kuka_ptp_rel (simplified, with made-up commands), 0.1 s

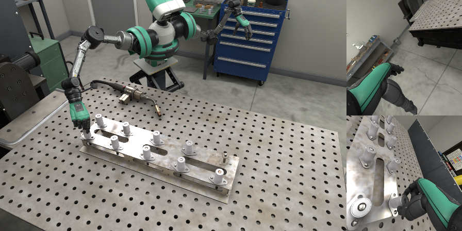R joints 16 118 -48 65 -19 40 125, 369 -761 117, -1 -12 -99, 99 -17 1, 17, tips 15 24 124, 15 66 125, 6 45 62, -10 42 56, -22 41 51. L joints 19 56 46 120 69 -115 4, 368 468 230, 0 0 -100, -100 0 0, 96, tips 15 12 123, 21 -106 124, 4 -106 125, -13 -107 122, -28 -104 102. Torso joints 213. Base. Camera 1273 -1040 916, -56 52 -64, 68 73 0

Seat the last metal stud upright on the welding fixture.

R: PTP_REL {A1 0.05, A2 -0.21, A3 -0.17, A4 0.12, A5 0.02, A6 -0.31, A7 -0.14}
R: GRIP(1.1)
